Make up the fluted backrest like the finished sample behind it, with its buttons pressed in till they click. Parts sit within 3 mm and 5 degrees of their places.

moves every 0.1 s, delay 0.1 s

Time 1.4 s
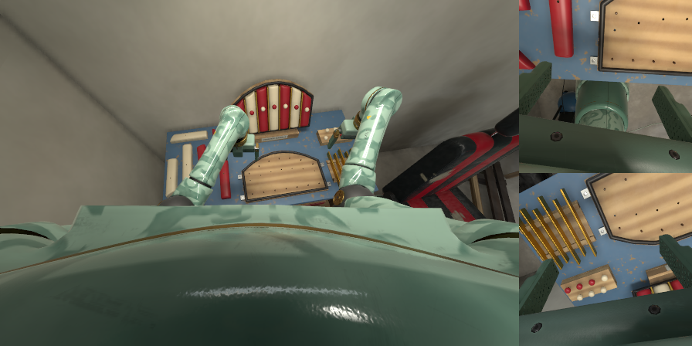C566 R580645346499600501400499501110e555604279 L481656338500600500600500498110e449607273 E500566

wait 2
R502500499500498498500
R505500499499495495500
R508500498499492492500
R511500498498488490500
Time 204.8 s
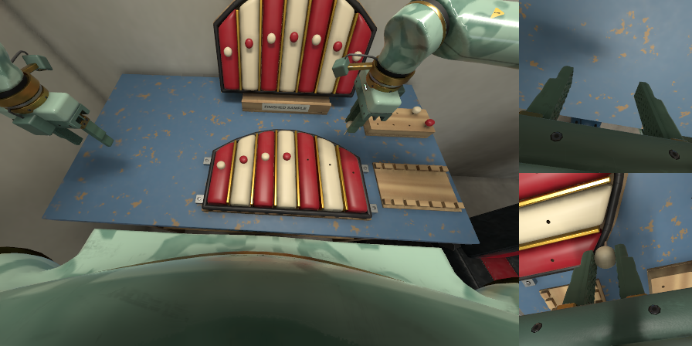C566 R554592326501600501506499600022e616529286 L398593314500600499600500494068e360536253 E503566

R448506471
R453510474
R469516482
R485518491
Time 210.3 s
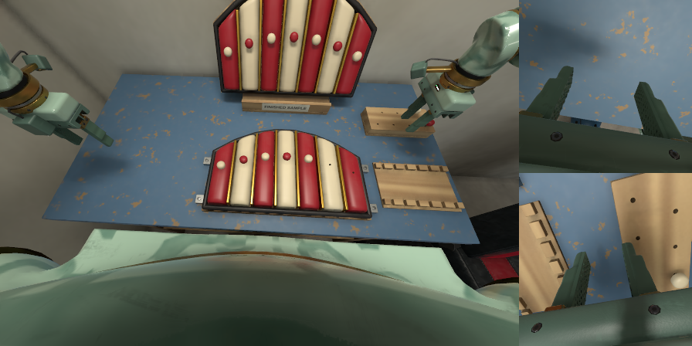C566 R605599337499600500506500600036e628532269 L398592314500600499600500494068e360536253 E503566

R555502518e496503508
R550505517
R535510512
R520512507
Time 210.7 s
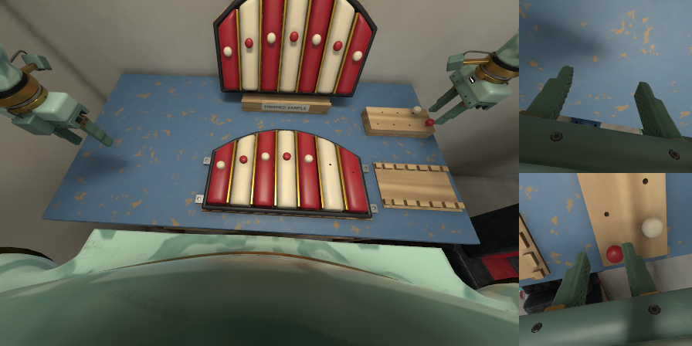C566 R627600343499600500506500600036e626532272 L398592314500600499600500494068e360536253 E503566

R508509503
hold
hold
hold
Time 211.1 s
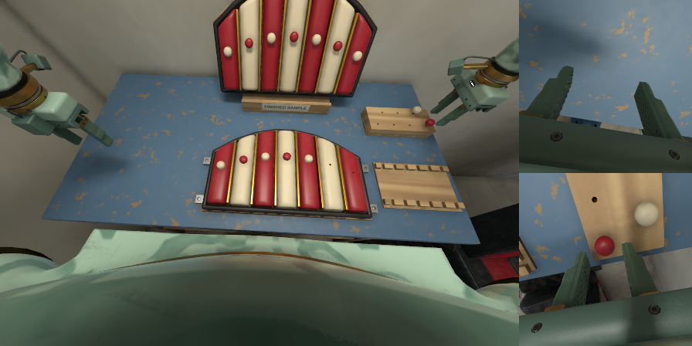C566 R631604345499600500506500600036e625534274 L398592314500600499600500494068e360536253 E503566

hold
hold
R499505499500500499500
R498510499
R498513499
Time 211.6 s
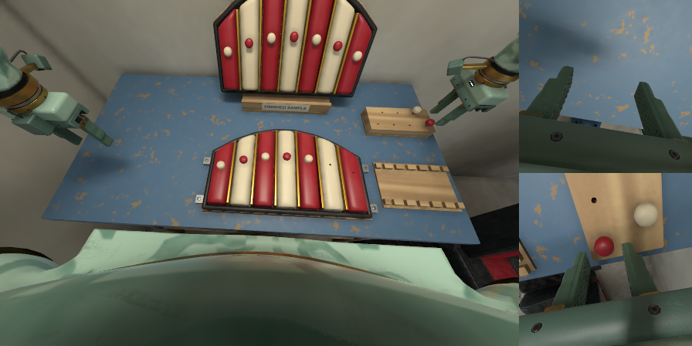C566 R631604345500600500506500600036e625534274 L398592314500600499600500494068e360536253 E503566

R499511500
R500506500
R500502499
hold
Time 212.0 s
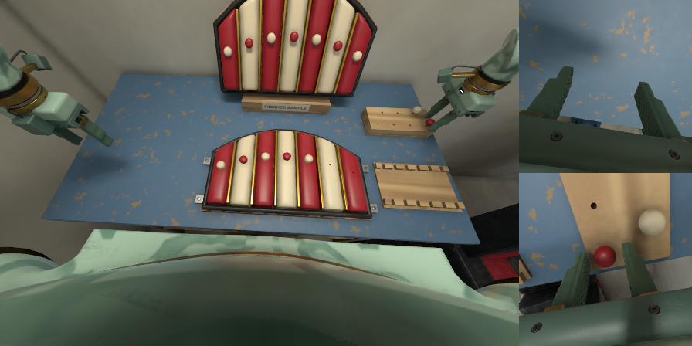C566 R630609345500600500506500600036e625536275 L398592314500600499600500494068e360536253 E503566

R500500499500500500496
hold
R500499500500500500467
hold
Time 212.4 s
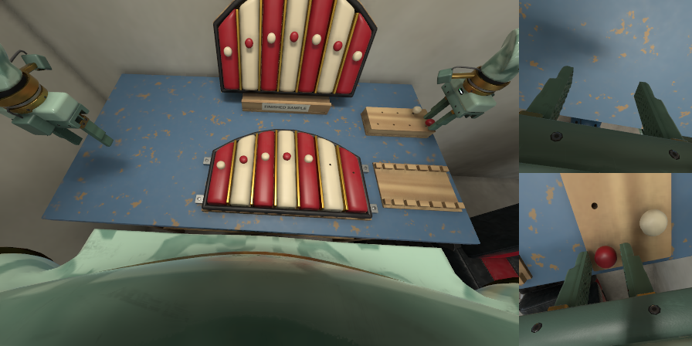C566 R630609345500600500506500600032e625536274 L398592314500600499600500494068e360536253 E503566

hold
hold
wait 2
R500490500
R500479499
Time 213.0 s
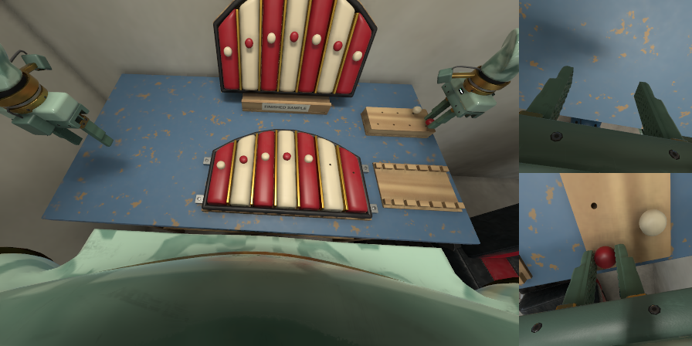C566 R630609345500600500506500600022e625536274 L398592314500600499600500494068e360536253 E503566

R498470498
R493466497
R476470490
R458479482500500500500
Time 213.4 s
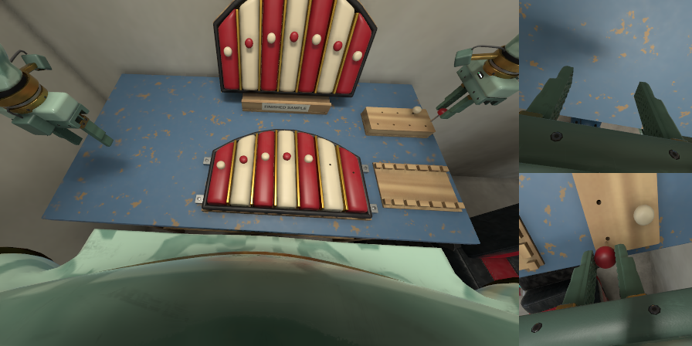C566 R628596344500600500506500600022e626532272 L398592314500600499600500494068e360536253 E503566

R448488477
R444495476
R443499476
R442501475
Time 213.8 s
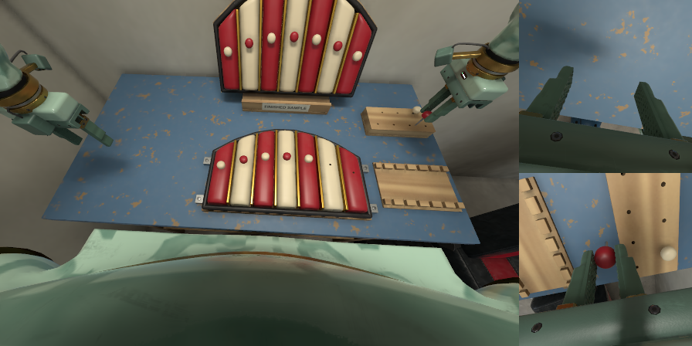C566 R606592335501600501506499600022e629529266 L398592314500600499600500494068e360536253 E503566

R442501475
R442500475e495497510
R442500475
R442500475
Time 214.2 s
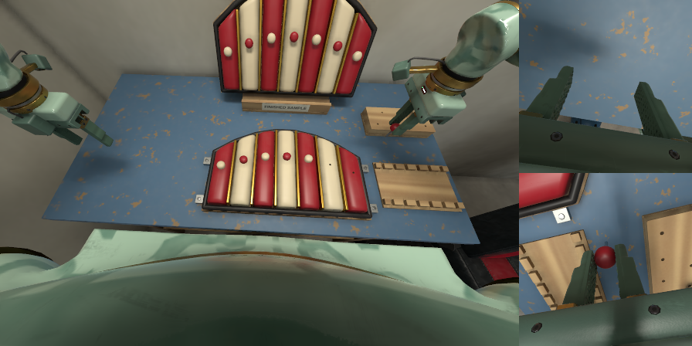C566 R582592324501600501506499600022e628529268 L398592314500600499600500494068e360536253 E503566

R442501475499500502500
R442502476
R446506477
R452511479
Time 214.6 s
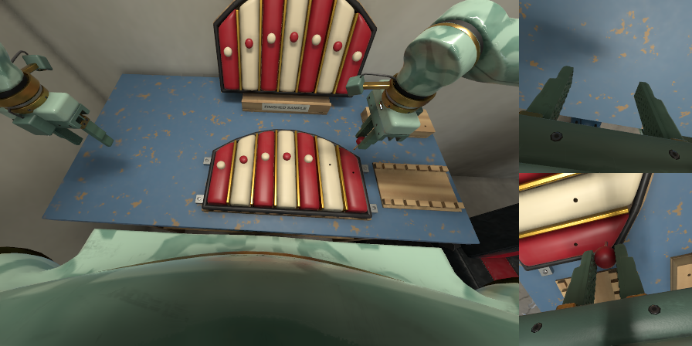C566 R558593315501600501506499600022e622529278 L398593314500600499600500494068e360536253 E503566

R468516486
R484518493
R495513497
hold
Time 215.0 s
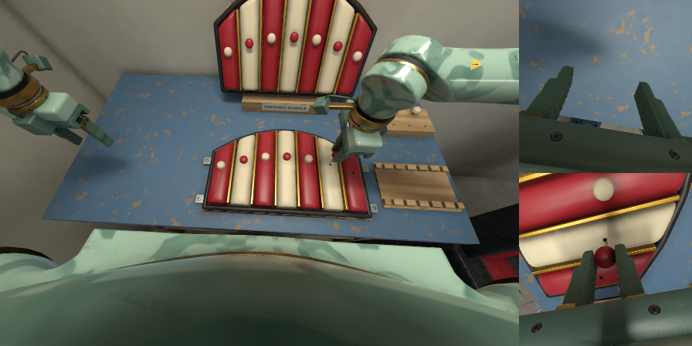C566 R547599310500600500506500600022e615533287 L398593314500600499600500494068e360536253 E503566

hold
hold
hold
R502501499
R503502498
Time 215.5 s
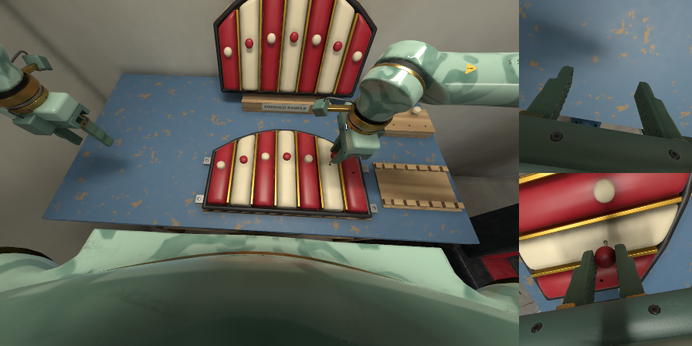C566 R547600310500600500506500600022e615534287 L398593314500600499600500494068e360536253 E503566

R502503498
R501505499
R500512500
R500518500
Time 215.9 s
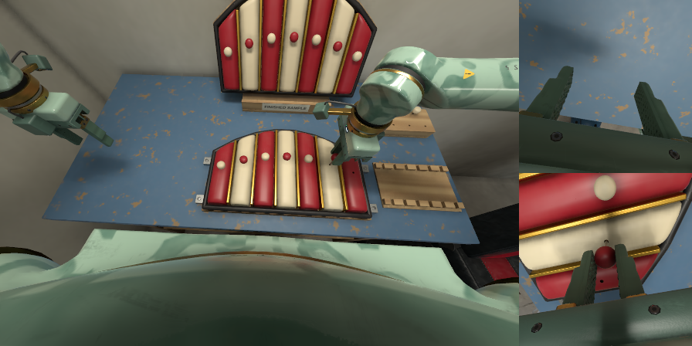C566 R548602309500600500506500600022e616534287 L398593314500600499600500494068e360536253 E503566

R500520500
R500518500500500500510
R500510500500500500508
hold
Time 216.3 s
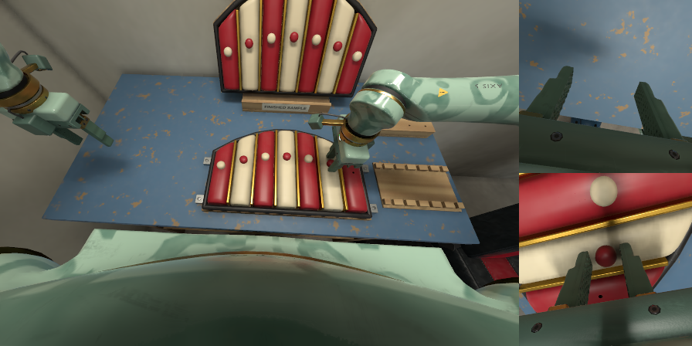C566 R548610310500600500506500600032e615539288 L398593314500600499600500494068e360536253 E503566

R501493499
R501487499
R501488499
R500494500
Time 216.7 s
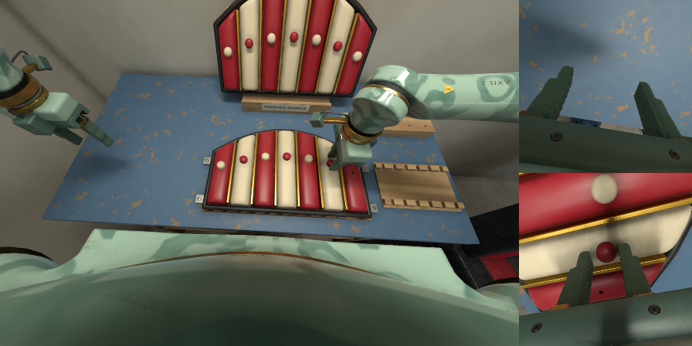C566 R548607309500600500506500600030e615538287 L398593314500600499600500494068e360536253 E503566

hold
hold
R500499500500500500471
hold
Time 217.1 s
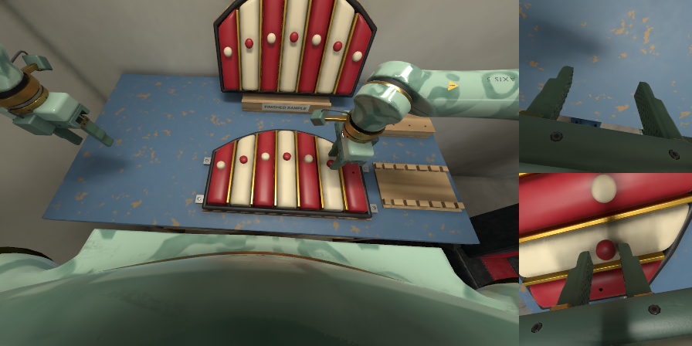C566 R548606309500600500506500600027e615537287 L398593314500600499600500494068e360536253 E503566

hold
R500500499
R500501499
R500506499
R501510500
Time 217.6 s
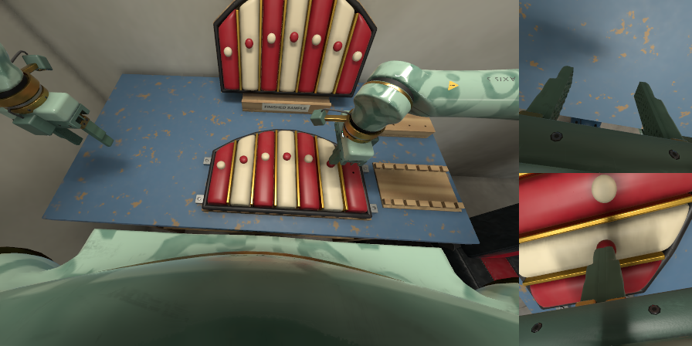C566 R548606309500600500506500600000e615537287 L398593314500600499600500494068e360536253 E503566

R501510500
R501511500
hold
hold
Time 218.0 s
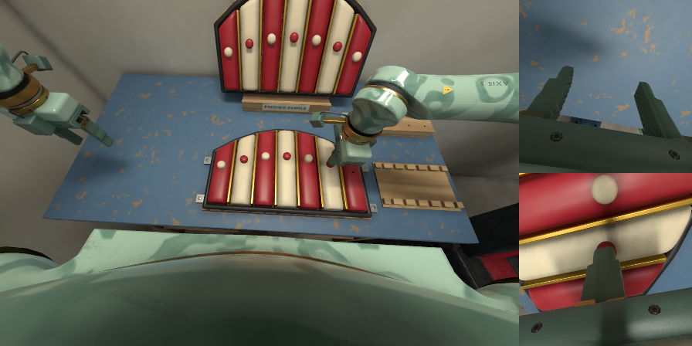C566 R548608310500600500506500600000e615538288 L398593315500600499600500494068e360536254 E503566

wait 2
R501500500
R504490502500500500536
R517480511
R533476520
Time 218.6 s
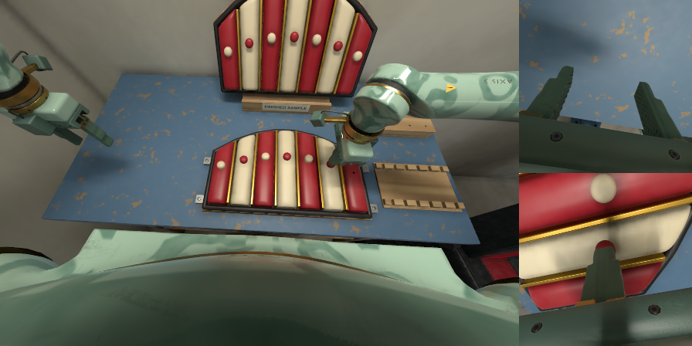C566 R548606310500600500506500600006e616537286 L398593314500600498600500494068e360536253 E503566

R545484527
R551493532
R553498533e511493483
R552499533
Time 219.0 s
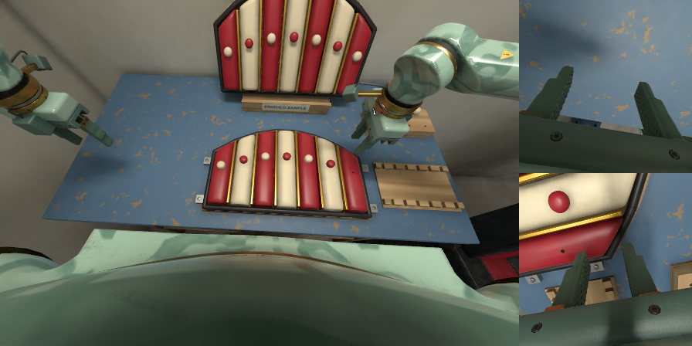C566 R566599321500600500506500600036e623533277 L398592314500600499600500494068e360536253 E503566

R553499533
R554500533
R553500534
R553500534
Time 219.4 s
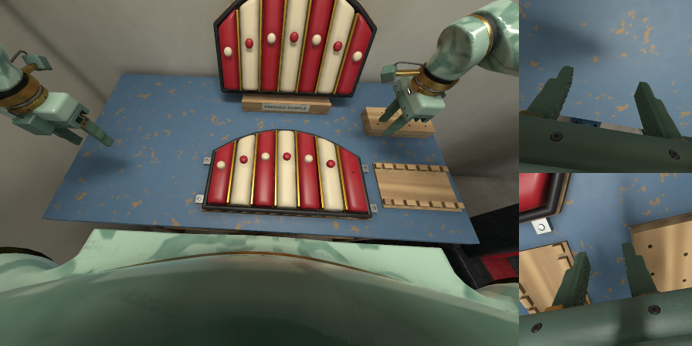C566 R588599334499600500506500600036e625531273 L398592314500600499600500494068e360536253 E503566

R552500533
R553500533
R550503532
R545506528
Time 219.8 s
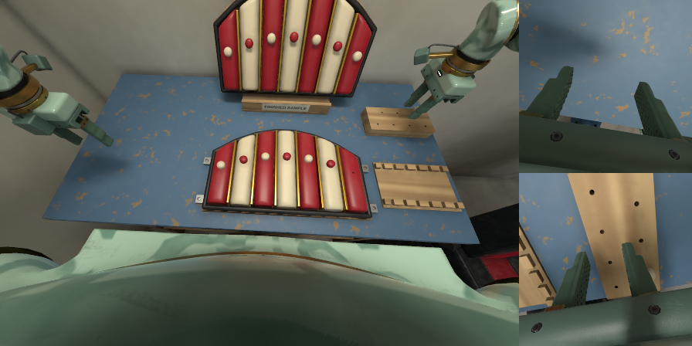C566 R608599347499600500506500600036e622532278 L398592314500600499600500494068e360536253 E503566

R532510520
R518512512
R507509505
hold
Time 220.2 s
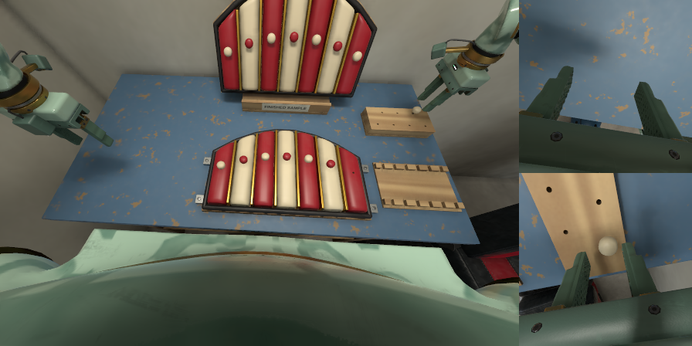C566 R625603357499600500506500600036e616535286 L398592314500600499600500494068e360536253 E503566

R500500500500500499500
hold
R499500500
R499501500
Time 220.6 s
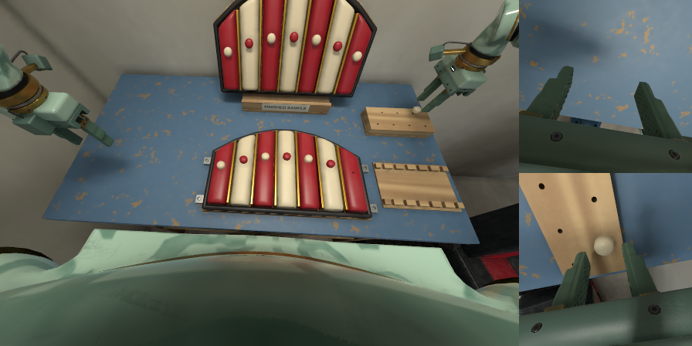C566 R625604358500600500506500600036e615536287 L398592314500600499600500494068e360536253 E503566

R499506499
R498510499
R498512499
R499511500501500500500
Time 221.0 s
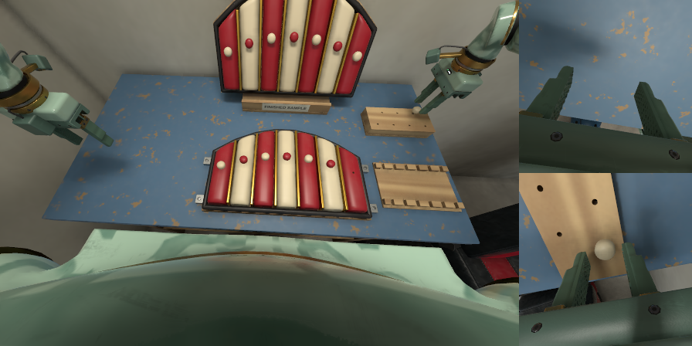C566 R625606358500600500506500600036e615537287 L398592314500600499600500494068e360536253 E503566

R500507500
hold
R500500499
R500500499500500500496
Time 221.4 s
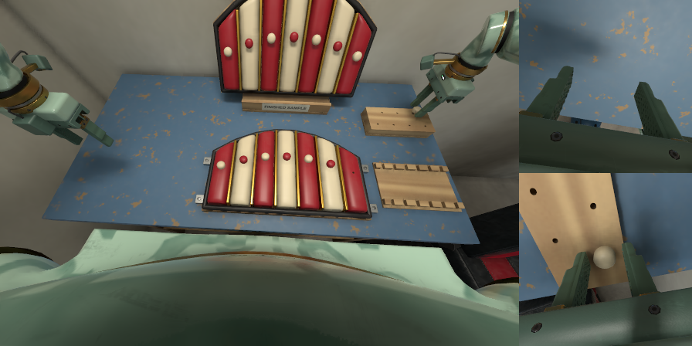C566 R625609358500600501506499600036e615539287 L398592314500600499600500494068e360536253 E503566

hold
R500500500500500500468
hold
hold
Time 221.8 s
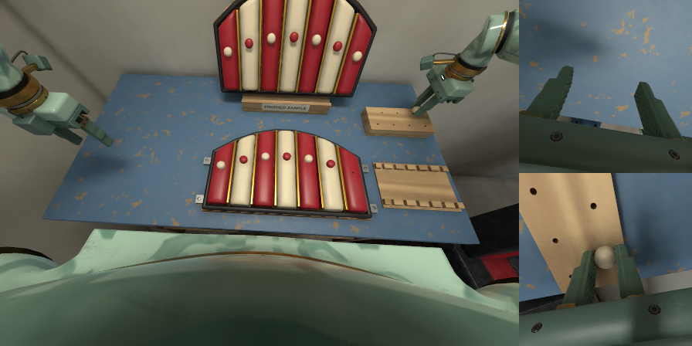C566 R625609358500600501506499600022e615539287 L398592314500600499600500494068e360536253 E503566

hold
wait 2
R500489499
R499477499
R497467497
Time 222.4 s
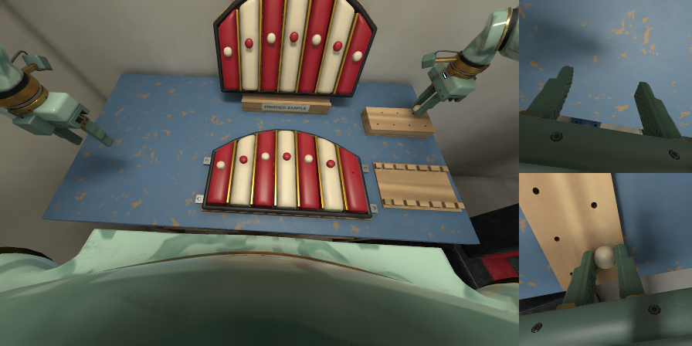C566 R625608358500600500506500600022e615538287 L398593314500600499600500494068e360536253 E503566

R492464492
R478470480
R463480468
R454490460
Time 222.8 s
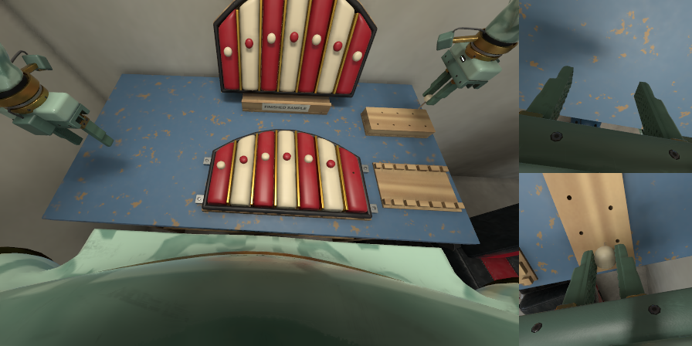C566 R618594352501600501506499600022e620530281 L398593314500600499600500494068e360536253 E503566

R451496457
R450499457
R450500457
R450500456
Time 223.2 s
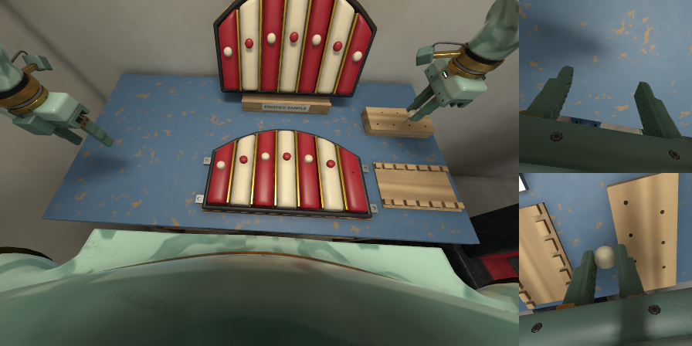C566 R598592335501600501506499600022e627529270 L398593314500600499600500494068e360536253 E503566

R450500456
R450500456
R451502457e497499506
R453506459e495500511
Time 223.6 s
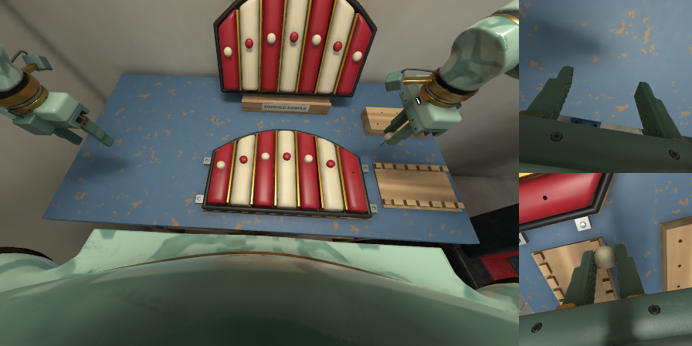C566 R577592316501600501506499600022e629530266 L398592314500600499600500494068e360536253 E503566

R457510463e492501516
R471515475e494506513
R486519487499500501500e495510509
R495514496e498507504
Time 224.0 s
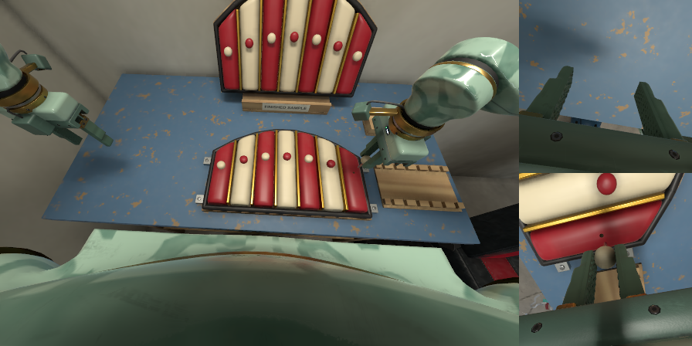C566 R563597304501600501506499600022e627530272 L398592314500600499600500494068e360536253 E503566

R499505499
hold
hold
R502502500
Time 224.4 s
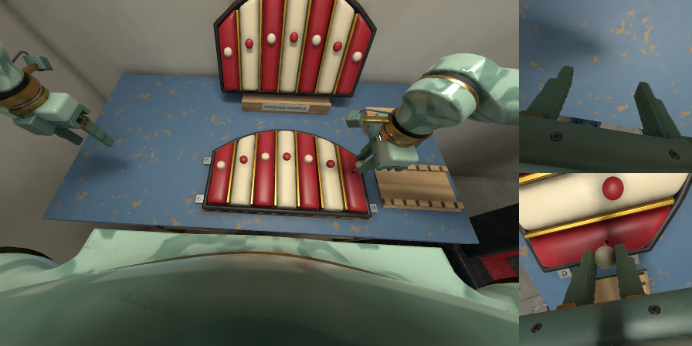C566 R562600303500600500506500600022e626532273 L398593314500600499600500494068e360536253 E503566

R503503500
R502504500
R500505500
R500511500
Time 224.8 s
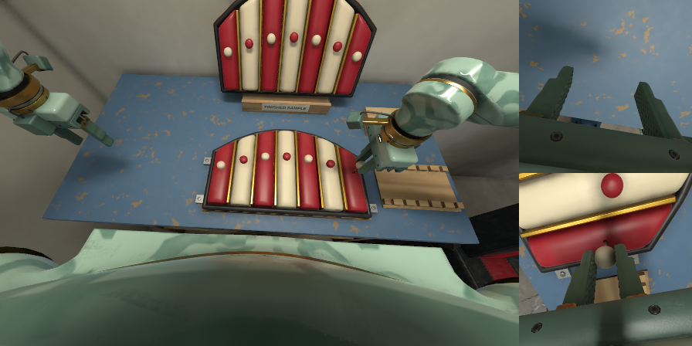C566 R563601304500600500506500600022e626533272 L398593314500600499600500494068e360536253 E503566

R500517500
R501520499
R501518499500500500510
R500511500500500501508
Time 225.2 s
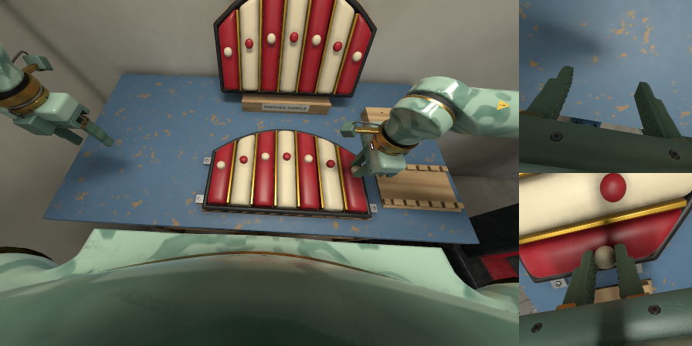C566 R563609303500600500506500600022e626536273 L398593314500600499600500494068e360536253 E503566

hold
hold
R500498499
R501492499
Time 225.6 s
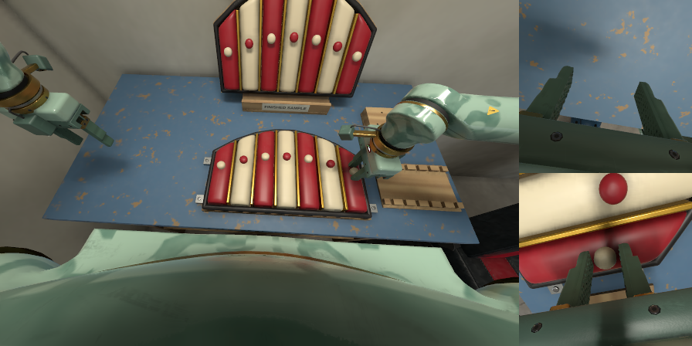C566 R563610304500600500506500600030e626537273 L398593314500600499600500494068e360536253 E503566

R501486500
R500488500
hold
R500499500
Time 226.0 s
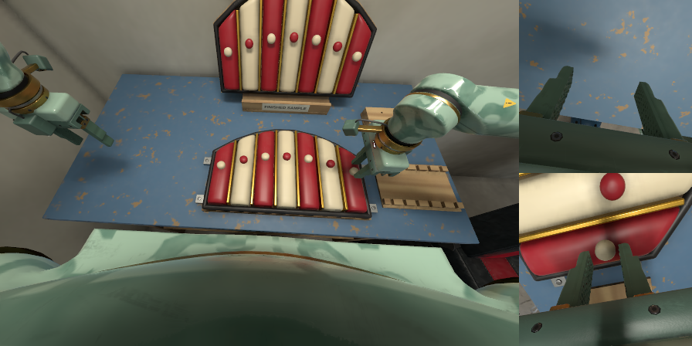C566 R563606304500600500506500600030e626535272 L398593314500600499600500494068e360536253 E503566

R500499500500500500471
hold
hold
hold
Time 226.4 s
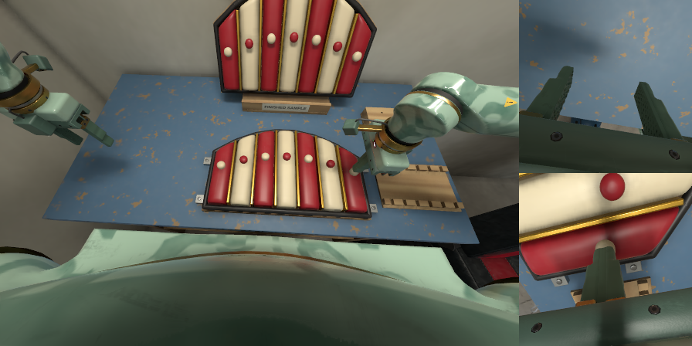C566 R563606304500600500506500600000e626535272 L398593314500600499600500494068e360536253 E503566

R501501500
R501505499
R500510499
R500510499
R500510500
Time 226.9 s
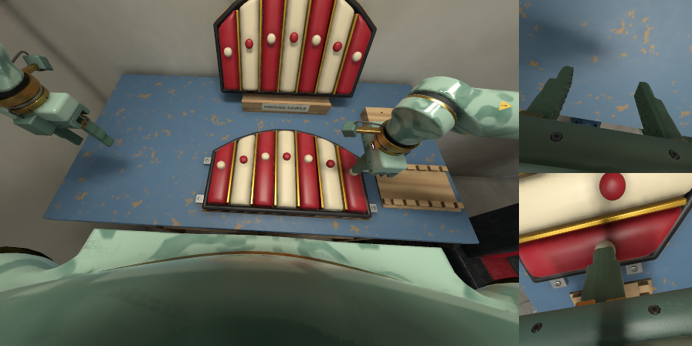C566 R563608304500600500506500600000e626536272 L398593315500600499600500494068e360536254 E503566

R500511499
hold
hold
R500501499
R500490500
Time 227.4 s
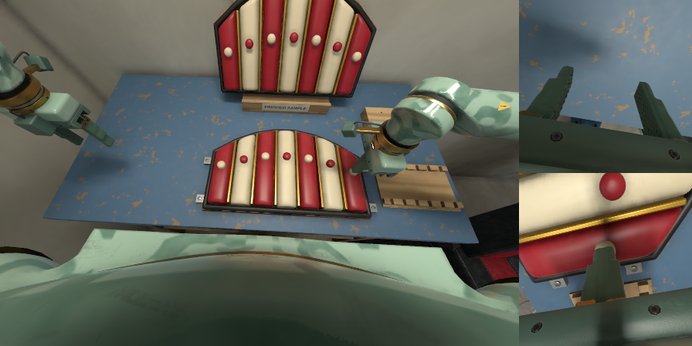C566 R563608304500600501506499600000e627536273 L398593315500600499600500494068e360536254 E503566

R502470500
R506454499500500500540
R518452498500500500540
R531459498500500500540
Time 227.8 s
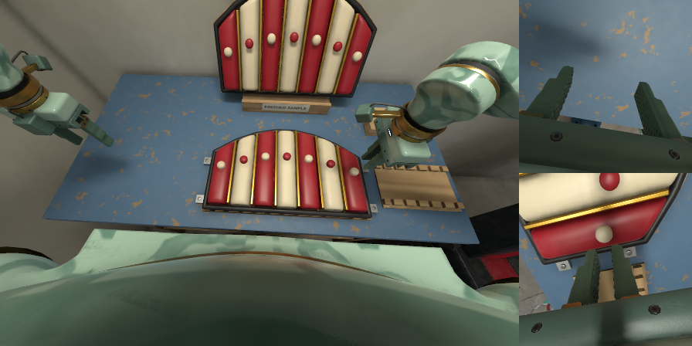C566 R565594304500600500506500600030e628532270 L398593314500600499600500494068e360536253 E503566

R542474497500500499540
R546489496500500499540
R538498497499500499529
R527500498
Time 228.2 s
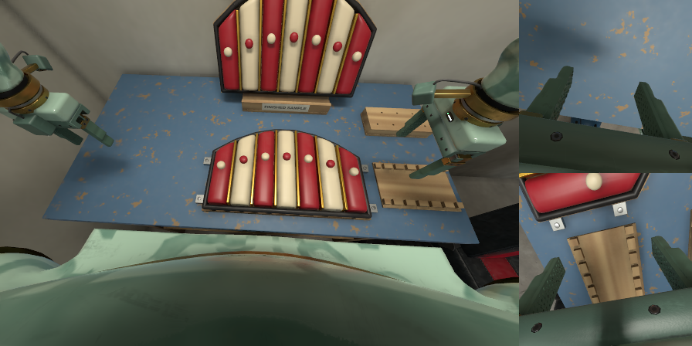C566 R582585302500600501506499600108e634530254 L398593314500600499600500494068e360536253 E503566

R514500499
hold
hold
hold
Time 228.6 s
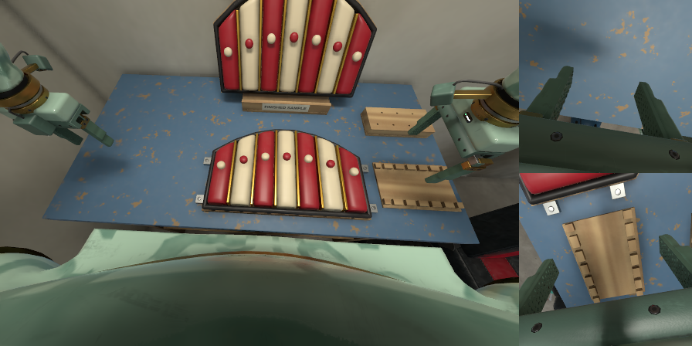C566 R587585302500600500506500600110e635531248 L398593314500600499600500494068e360536253 E503566

hold
hold
hold
hold
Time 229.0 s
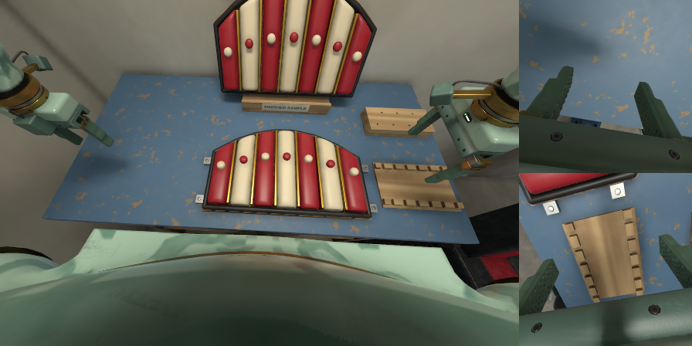C566 R587585302500600500506500600110e635531248 L398593314500600499600500494068e360536253 E503566

hold
hold
hold
hold
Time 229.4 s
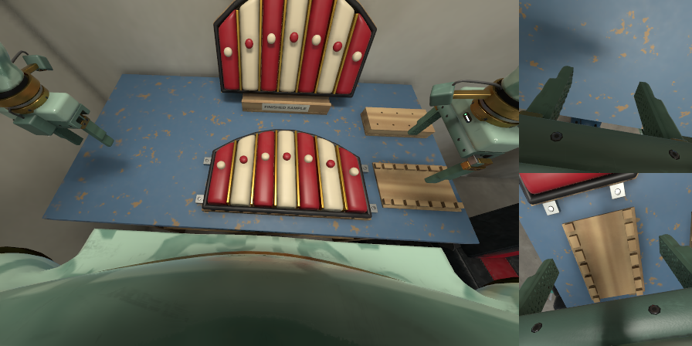C566 R587585302500600500506500600110e635531248 L398593314500600499600500494068e360536253 E503566

done
